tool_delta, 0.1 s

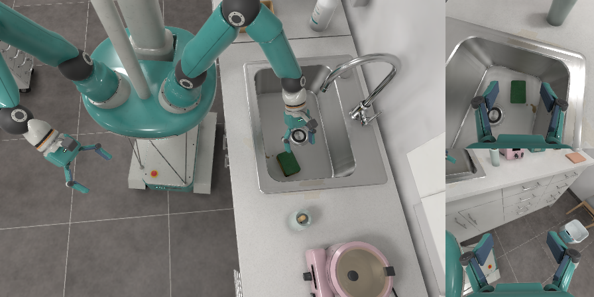R -331 795 218, 65 65 -40, -37 -18 -91, 96. L 271 963 369, 23 76 -61, -94 0 -35, 78. Camera 1920, 1 94 35, 100 -1 0

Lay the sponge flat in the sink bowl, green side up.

done
